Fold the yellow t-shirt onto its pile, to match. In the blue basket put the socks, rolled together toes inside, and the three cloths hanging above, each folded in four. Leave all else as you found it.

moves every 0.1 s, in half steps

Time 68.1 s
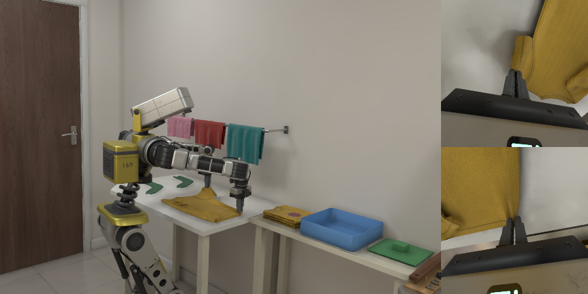C509 R531657726500600500572500570006e523588655 L486645793500600500429500430003e415589802

R491488489 L466468467
R491490489 L464470465
R491492491 L462472465e473484512
R489492489 L463478463
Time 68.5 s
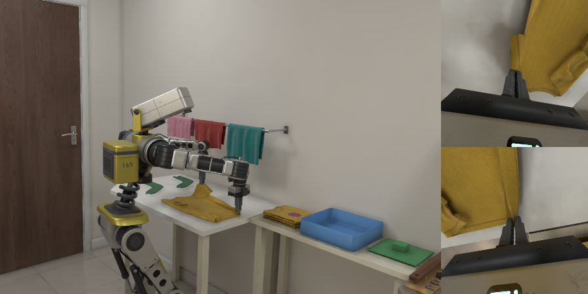C509 R529655724500600500572500570006e524587653 L478639786500600501429501430003e409586804

R489494487 L461484461
R489496487 L457488459
R487496489 L457494459
R487498489 L459498459
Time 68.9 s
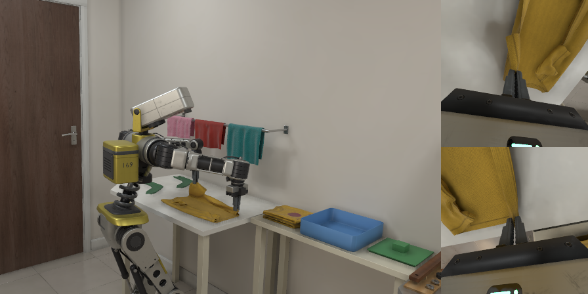C509 R526654721500600501571500570006e524586650 L469637777500600500429500430003e404586806

R489500489 L459504459
R489502487 L461508461
R489502487498498500500 L461512463
R489504489 L463518463498500502500
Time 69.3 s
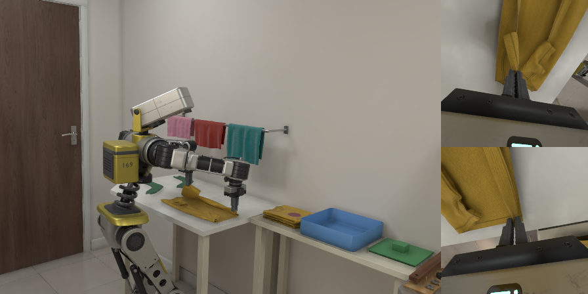C509 R524654719500600500571500570006e524586648 L460639768500600500429500430003e400587807

R491504491 L466522467
R491506491 L470526472
R492508493 L474532474
R492510493 L476536476
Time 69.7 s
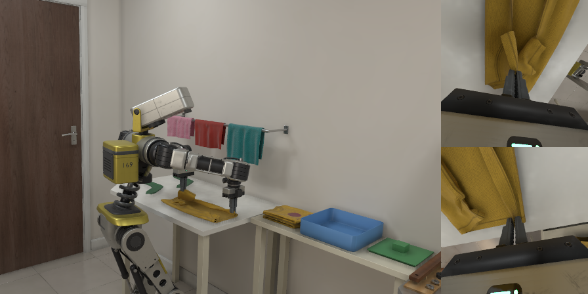C509 R522656717500600500571500570006e524587646 L454645762499600500429499430003e398590806

R494510494500500502500 L481538481
R496510496 L485540485
R498510498 L491542489e496512498
R498510498 L492540493
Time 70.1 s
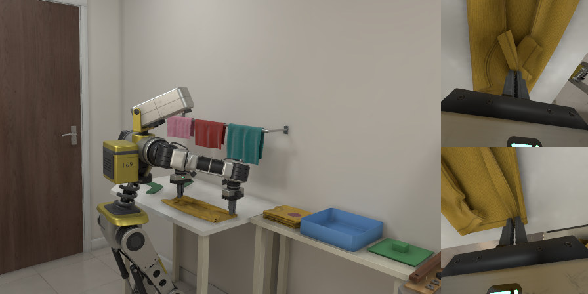C509 R521658716499600500571501570006e524588646 L451653759499600500429499430003e397594806

R498508500 L496526498
R500504500
hold
hold
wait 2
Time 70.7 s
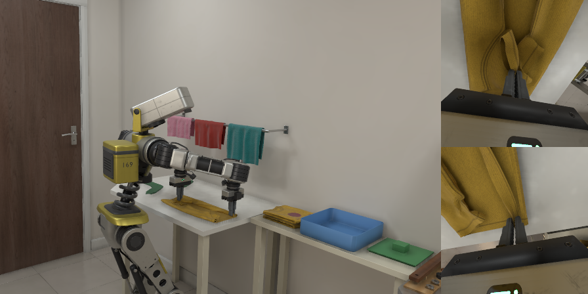C509 R521658716499600500571501570006e524588646 L451656759499600500429499430003e396595805

R500500500500500498505 L500502500500500498510
L500506500500500498506
R498500498 L498508498
R494500494 L496506494
